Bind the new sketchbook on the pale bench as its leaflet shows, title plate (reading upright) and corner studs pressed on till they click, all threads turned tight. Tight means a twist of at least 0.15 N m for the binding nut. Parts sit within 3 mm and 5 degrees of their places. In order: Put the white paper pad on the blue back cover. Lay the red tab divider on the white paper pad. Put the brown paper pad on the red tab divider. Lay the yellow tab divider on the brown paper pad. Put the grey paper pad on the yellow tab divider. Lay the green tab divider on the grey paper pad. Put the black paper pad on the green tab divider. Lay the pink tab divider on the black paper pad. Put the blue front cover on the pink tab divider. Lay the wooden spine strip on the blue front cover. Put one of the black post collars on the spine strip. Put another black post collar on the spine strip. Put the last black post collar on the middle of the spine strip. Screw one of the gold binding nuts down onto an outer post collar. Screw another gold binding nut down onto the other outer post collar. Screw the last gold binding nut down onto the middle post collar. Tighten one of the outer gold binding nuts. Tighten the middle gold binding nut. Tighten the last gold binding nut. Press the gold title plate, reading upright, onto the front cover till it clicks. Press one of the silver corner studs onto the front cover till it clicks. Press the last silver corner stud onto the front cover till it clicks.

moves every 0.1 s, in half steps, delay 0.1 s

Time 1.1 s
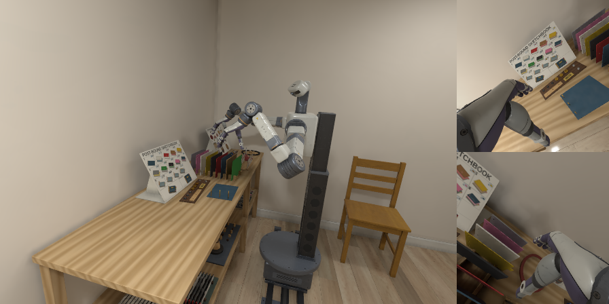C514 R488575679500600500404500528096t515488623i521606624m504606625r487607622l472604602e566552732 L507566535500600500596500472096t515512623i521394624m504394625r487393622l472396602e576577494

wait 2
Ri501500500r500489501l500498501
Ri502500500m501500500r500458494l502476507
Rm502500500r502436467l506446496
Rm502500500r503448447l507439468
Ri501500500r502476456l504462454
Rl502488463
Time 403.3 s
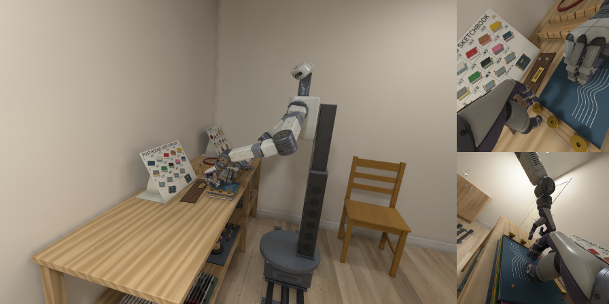C514 R507637582467574442463433435009t516537622i524561625m507561625r490540566l479539559e578583681 L485630557500600500574500433029t515475624i524431626m506431625r490460566l479461560e567552502

hold
L496504499500498500500
hold
hold
hold
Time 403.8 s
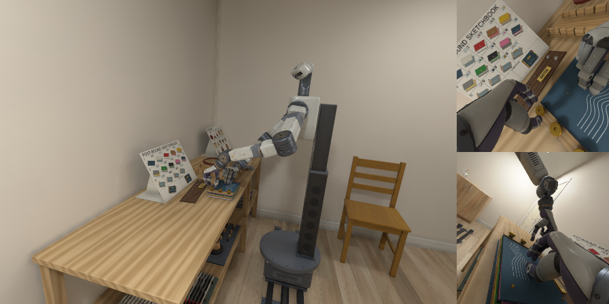C514 R507637582467574442463433435009t516538622i524561625m507561625r490540566l479539559e578583681 L483630557500600501580500440029t515475624i524431626m506431625r490460566l479461560e567553503

L498514498t500499500i500501500
L498524498
L498528498t500495499i500504499m500502499r500500499l500500499
Rt497468504 L496524499t499500500i500501500m500499500r500500499l501500500
L496518499t500495499i500503499m500502500
L496514501t500498501i500504501m500503501r500500501l500500501
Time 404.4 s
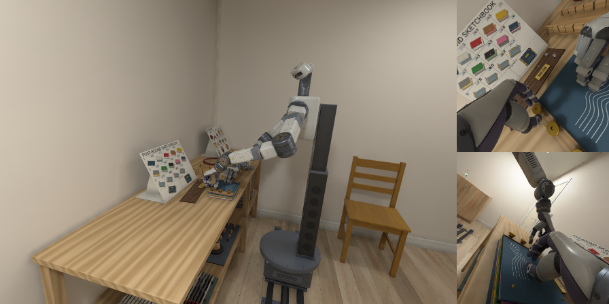C514 R507637582467574442463433435009t516538622i524561625m507561625r490540566l479539559e578583681 L483634557500600500580500440025t515472624i524433625m506432624r490460566l479461559e567555504

Lt500497500i500505500
L496504499t500503500i500504500m500504500
Li500506500m501505500
Lt500502500i500501500m501505500
Lm500505500
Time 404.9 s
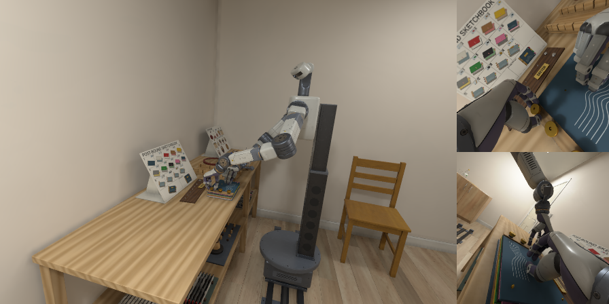C514 R507637582467574442463433435009t516538622i524561625m507561625r490540566l479539559e578583681 L483635557500600501580501440021t515473624i524437626m506437625r490460566l478461560e567556504

Lt501492499i499506498m499504498r500500499l501500499
Lt502477493i498514495m499510495r500500497l501500497
Lt504465485i497520492m499516491
Lt504464484i496521492m499517491r500500497
Lt503471488i496518493m499515493r500500497l501500497
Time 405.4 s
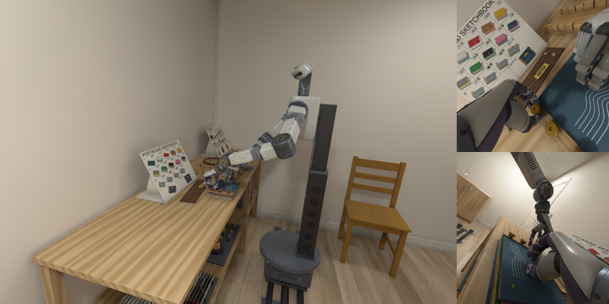C514 R507637582467574442463433435009t516538622i524561625m507561625r490540566l479539559e578583681 L483635557500600500580500440015t515470624i525440625m506439625r490460564l479461557e567556504

Lt502476491i496516494m500513494r500500497
Rt496468504 Lt503474490i497517494r500500497
Lt503475491r500500497l500500498
Li497516494l500500498
Lt502475491r500499497l500500498
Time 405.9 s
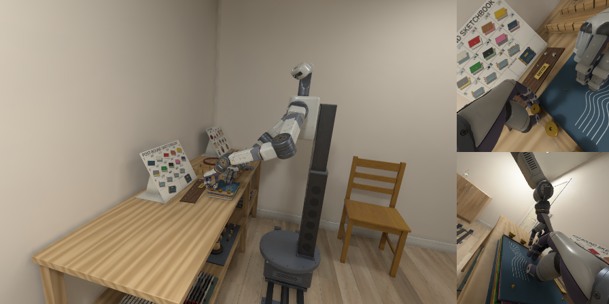C514 R507637582467574442463433435009t516538622i524561625m507561625r490540566l479539559e578583681 L483635557500600501580501440015t515470624i525440626m506439625r490460560l479460554e567556504

L498504498500506498500t503473490i496517493l500499498
L498504498498516498500t503469487i496519492m499515493
L498504498498526500500t504466485i496521491m499517492r499499499
L498504498500530500500t504465483i496522490l500499499
Rt496467503 L498504498502530498500t505465484r500499499
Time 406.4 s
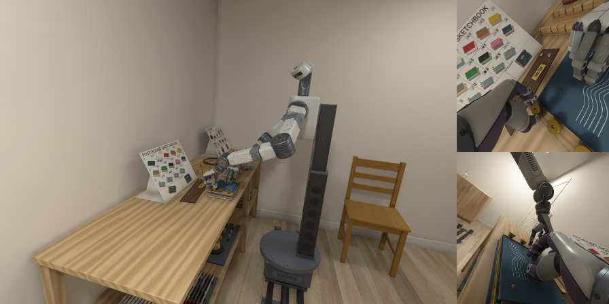C514 R507637582467574442463433435009t516538622i524561625m507561625r490540566l479539559e578583681 L483635557499600499573500431014t514469624i526440626m506441625r490459557l479459552e566556505

L500504500500530498500i493522490r500498499l500499499
L500502500500526500500
Rt496467504 L498502498500518500500t506469486i494521491m499514493
L498504498500512498500t505468485i503524490
Rt496468504 L498504498500510498500t504466484i503525490m500514493
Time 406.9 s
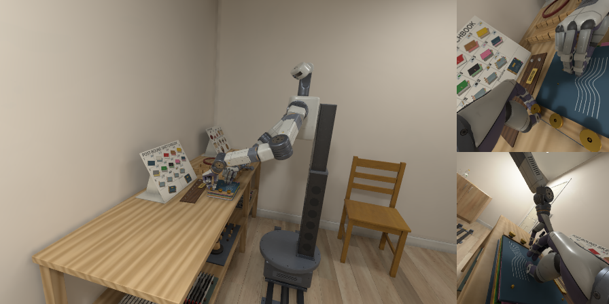C514 R507637582467574442463433435009t516537622i524561625m507561625r490540566l479539559e578583681 L483635557500600500557500418014t516469624i518438626m505442624r490457556l478458551e564558507

L500504500500510500500
L502504500500510500500
L502504500500514498500
L500504500500520498500
L498504500500528498500
